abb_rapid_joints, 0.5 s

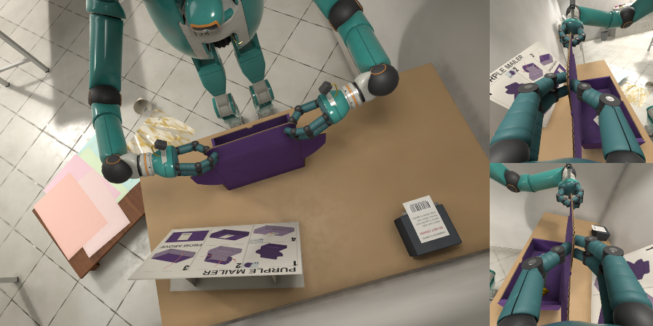R joints 53 37 -12 72 111 -78 9, 566 -106 287, 8 96 -25, 96 -1 27, 0, tips 0 -6 145, 12 9 146, -12 7 146. L joints 53 33 -7 70 107 -83 10, 566 104 290, 6 -97 -25, -96 1 -27, 0, tips 0 5 145, 12 -11 146, -12 -8 146. Torso joints 482. Base. Camera 894 31 1022, -35 -8 -93, 27 95 -18
T_ROB_R: MoveAbsJ [52.9,36.6,-12.2,72.1,111.3,-77.5,9.4], vmax, fine, tool0;
T_ROB_R: g_MoveTo 0.0;
T_ROB_R: Set_thumb [0.0,-6.4,145.4];
T_ROB_R: Set_index [11.5,9.1,146.1];
T_ROB_R: Set_middle [-11.5,6.6,146.4];
T_ROB_L: MoveAbsJ [53.4,32.7,-6.7,70.5,106.6,-82.5,9.5], vmax, fine, tool0;
T_ROB_L: g_MoveTo 0.0;
T_ROB_L: Set_thumb [0.0,5.0,144.8];
T_ROB_L: Set_index [11.5,-10.7,146.5];
T_ROB_L: Set_middle [-11.5,-8.5,145.8];
Set_torso [482.3];
Set_base [0.0,0.0,0.0];

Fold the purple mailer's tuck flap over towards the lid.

T_ROB_R: MoveAbsJ [40.9,35.0,-7.0,87.1,106.9,-68.7,-17.7], vmax, fine, tool0;
T_ROB_R: Set_thumb [0.0,12.2,135.5];
T_ROB_R: Set_index [11.5,-5.2,139.5];
T_ROB_R: Set_middle [-11.5,-8.8,138.8];
T_ROB_L: MoveAbsJ [41.6,29.8,-1.3,85.2,102.7,-75.3,-18.0], vmax, fine, tool0;
T_ROB_L: Set_thumb [0.0,-12.0,135.7];
T_ROB_L: Set_index [11.5,5.0,139.5];
T_ROB_L: Set_middle [-11.5,3.8,140.0];
Set_base [0.1,0.2,0.0];
